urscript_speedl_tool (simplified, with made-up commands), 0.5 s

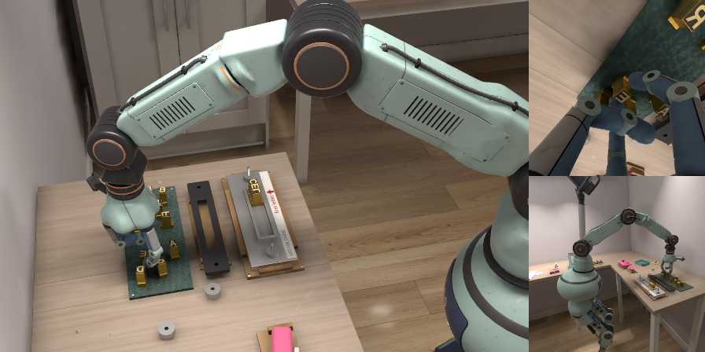R -221 881 818, 1 100 -1, 94 -1 34, 34, tips 0 29 102, 20 11 147, -20 11 147. Base. Camera 922, 0 65 76, 100 0 0

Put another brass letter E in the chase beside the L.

speedl(in_tool([0.000, 0.000, 0.001, 0.00, 0.00, 0.00]), a=5)
rq_move(210)
set_thumb([0.000, 0.000, 0.000])
set_index([-0.013, -0.007, -0.002])
set_middle([0.013, -0.007, -0.002])
set_base([0.000, 0.000, 0.000])
